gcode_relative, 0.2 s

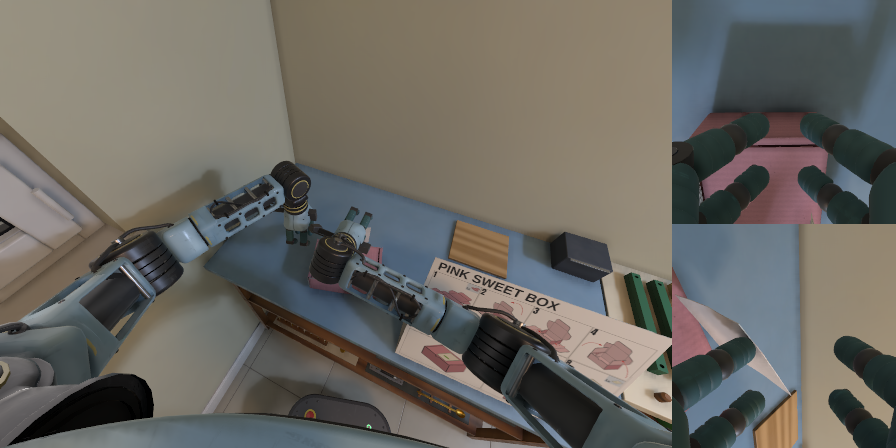R 541 14 211, 80 -20 -56, 53 -19 83, 45, tips 19 -24 131, 19 37 132, -19 37 132, -19 -20 131. L 535 171 151, 5 0 -100, 100 -1 5, 17, tips 19 17 131, 19 -16 131, -19 -17 131, -19 17 131. Base. Head 9 52. Camera 129 12 745, 61 9 -79, 15 -99 0

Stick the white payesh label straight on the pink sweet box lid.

T1 G91 G1 X-3.0 Y-0.2 Z-2.6 A1.8 B-0.3 C-6.2 S44.9
T2 G91 G1 X0.0 Y0.0 Z0.0 A0.0 B0.0 C0.0 S17.6
